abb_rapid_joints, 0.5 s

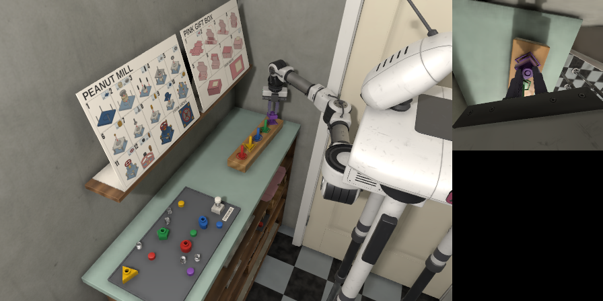R joints 81 94 -86 55 -89 95 -136, 641 -534 110, 0 0 -100, -94 -35 0, 21. Torso joints 613. Base. Camera 233 817 1015, 34 -69 -64, -90 -44 1
MoveAbsJ [80.8,93.7,-86.0,55.4,-89.2,95.4,-136.0], vmax, fine, tool0;
g_MoveTo 20.8;
Set_torso [613.4];
Set_base [0.0,0.0,0.0];

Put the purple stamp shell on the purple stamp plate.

MoveAbsJ [81.2,91.7,-87.1,56.2,-90.2,93.3,-135.7], vmax, fine, tool0;
g_MoveTo 0.0;
Set_base [0.0,-0.1,0.0];
